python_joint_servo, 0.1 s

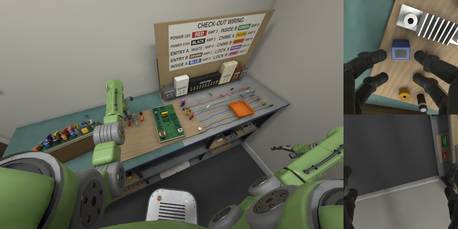R joints 56 -16 88 43 65 -154 -2, 319 -542 126, 0 0 -100, 98 20 0, 126, tips 18 -74 147, 18 74 147, -18 74 147, -18 -74 147. L joints 19 23 52 23 39 -125 72, 580 388 52, -7 6 -100, -67 -74 0, 36, tips 18 25 146, 18 -27 146, -18 -26 146, -18 26 146. Torso joints 734. Base. Camera 108 6 714, 61 5 -79, 9 -100 0
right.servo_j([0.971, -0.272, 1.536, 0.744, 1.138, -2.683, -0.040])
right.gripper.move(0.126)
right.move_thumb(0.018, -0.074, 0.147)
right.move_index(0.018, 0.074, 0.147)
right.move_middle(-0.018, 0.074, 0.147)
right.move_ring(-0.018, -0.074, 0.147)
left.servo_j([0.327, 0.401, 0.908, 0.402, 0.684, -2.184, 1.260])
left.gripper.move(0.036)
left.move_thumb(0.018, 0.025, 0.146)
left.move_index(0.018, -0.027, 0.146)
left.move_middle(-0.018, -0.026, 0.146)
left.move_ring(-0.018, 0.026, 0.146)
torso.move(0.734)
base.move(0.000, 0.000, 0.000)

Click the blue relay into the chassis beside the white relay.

left.servo_j([0.327, 0.398, 0.891, 0.409, 0.669, -2.161, 1.249])
left.gripper.move(0.008)
left.move_thumb(0.018, 0.013, 0.146)
left.move_index(0.018, -0.016, 0.146)
left.move_middle(-0.018, -0.014, 0.146)
left.move_ring(-0.018, 0.015, 0.146)
